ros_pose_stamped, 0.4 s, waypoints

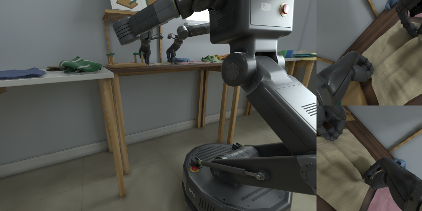R 602 46 795, 0 1 -100, 98 21 1, 0, tips 14 36 125, 25 47 124, 6 49 125, -10 43 56, -22 42 51. L 608 235 794, 1 0 -100, -98 20 -1, 0, tips 17 -46 123, 23 -53 124, 6 -43 123, -10 -43 56, -22 -42 51. Base. Camera -452 625 848, 87 -38 -32, -41 -91 -3
right_pose: {position: {x: 0.6022, y: 0.0459, z: 0.7955}, orientation: {x: -0.628, y: -0.778, z: -0.005, w: 0.002}}
right_gripper: {position: 0.0000}
right_thumb: {thumb_x: 0.0136, thumb_y: 0.0359, thumb_z: 0.1247}
right_index: {index_x: 0.0253, index_y: 0.0468, index_z: 0.1244}
right_middle: {middle_x: 0.0058, middle_y: 0.0491, middle_z: 0.1251}
right_ring: {ring_x: -0.0101, ring_y: 0.0434, ring_z: 0.0559}
right_little: {little_x: -0.0220, little_y: 0.0421, little_z: 0.0510}
left_pose: {position: {x: 0.6084, y: 0.2347, z: 0.7937}, orientation: {x: -0.631, y: 0.776, z: -0.001, w: 0.004}}
left_gripper: {position: 0.0000}
left_thumb: {thumb_x: 0.0167, thumb_y: -0.0461, thumb_z: 0.1226}
left_index: {index_x: 0.0234, index_y: -0.0531, index_z: 0.1241}
left_middle: {middle_x: 0.0056, middle_y: -0.0428, middle_z: 0.1231}
left_ring: {ring_x: -0.0104, ring_y: -0.0427, ring_z: 0.0559}
left_little: {little_x: -0.0220, little_y: -0.0417, little_z: 0.0507}
base: {forward: 0.0000, left: 0.0000, turn_left: 0.000}

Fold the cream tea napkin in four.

right_pose: {position: {x: 0.6032, y: 0.0442, z: 0.8120}, orientation: {x: -0.629, y: -0.777, z: 0.003, w: 0.006}}
right_thumb: {thumb_x: 0.0175, thumb_y: 0.0603, thumb_z: 0.1151}
right_index: {index_x: 0.0205, index_y: 0.0371, index_z: 0.1200}
right_middle: {middle_x: 0.0055, middle_y: 0.0383, middle_z: 0.1190}
right_ring: {ring_x: -0.0102, ring_y: 0.0436, ring_z: 0.0556}
right_little: {little_x: -0.0216, little_y: 0.0421, little_z: 0.0510}
left_pose: {position: {x: 0.6083, y: 0.2352, z: 0.8101}, orientation: {x: -0.632, y: 0.775, z: 0.001, w: 0.001}}
left_thumb: {thumb_x: 0.0176, thumb_y: -0.0611, thumb_z: 0.1157}
left_index: {index_x: 0.0213, index_y: -0.0468, index_z: 0.1211}
left_middle: {middle_x: 0.0047, middle_y: -0.0362, middle_z: 0.1191}
left_ring: {ring_x: -0.0107, ring_y: -0.0430, ring_z: 0.0558}
left_little: {little_x: -0.0215, little_y: -0.0417, little_z: 0.0506}
base: {forward: 0.0002, left: 0.0006, turn_left: 0.000}
